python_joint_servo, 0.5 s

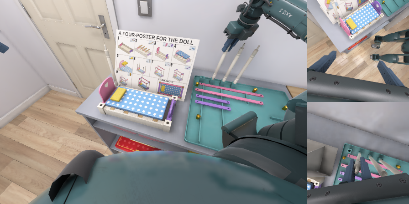R joints 107 81 -96 72 -92 86 5, 454 -613 219, 25 -6 -97, -25 -97 0, 15. L joints 113 46 -89 83 -54 93 130, 487 179 353, -3 -44 -90, -100 7 0, 110. Torso joints 391. Base. Head -27 49. Camera 99 -35 495, 58 -29 -76, -45 -89 0
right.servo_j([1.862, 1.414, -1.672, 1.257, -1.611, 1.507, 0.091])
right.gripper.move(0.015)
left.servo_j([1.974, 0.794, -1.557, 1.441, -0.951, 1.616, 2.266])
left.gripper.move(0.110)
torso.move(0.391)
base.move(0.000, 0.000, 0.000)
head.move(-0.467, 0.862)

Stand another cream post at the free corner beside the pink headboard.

right.servo_j([1.927, 1.440, -1.595, 1.482, -1.630, 1.659, 0.282])
right.gripper.move(0.000)
head.move(-0.464, 0.862)
